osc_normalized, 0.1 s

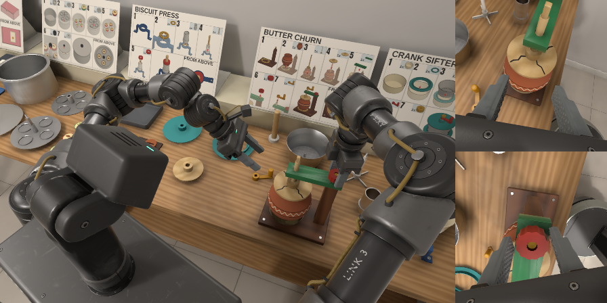R 601 -160 250, 1 1 -100, -80 -60 -1, 47. L 527 44 251, 29 -66 -69, -92 -40 -1, 56. Camera 5 -251 931, 54 41 -74, 60 -80 -1

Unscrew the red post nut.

[0.002, 0.000, 0.005, 0.007, 0.000, -0.342, 0.15, 0.000, 0.000, 0.000, 0.000, 0.000, 0.000, -0.02]
